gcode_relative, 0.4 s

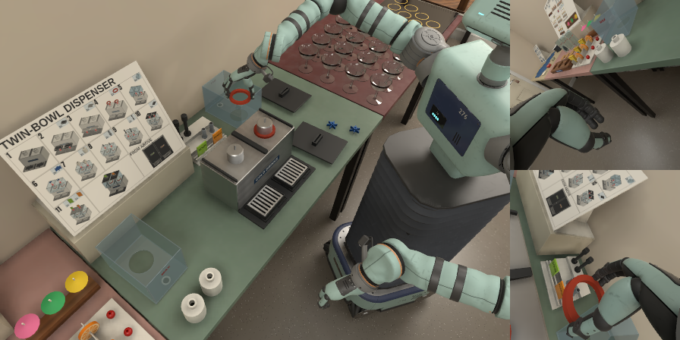R 609 -342 1040, 0 0 -100, 92 -39 0, 65, tips 13 -1 105, 20 76 105, 5 77 105. L 542 319 923, 0 1 -100, -100 -9 0, 15, tips 13 -25 105, 18 -53 105, 4 -53 105. Base. Camera 806 558 1807, -17 -60 -78, -97 26 1

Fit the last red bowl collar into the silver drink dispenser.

T1 G91 G1 X33.9 Y90.2 Z5.6 A0.0 B0.0 C0.0 S50.4
T2 G91 G1 X-0.1 Y0.3 Z-0.1 A0.0 B0.0 C0.0 S15.1
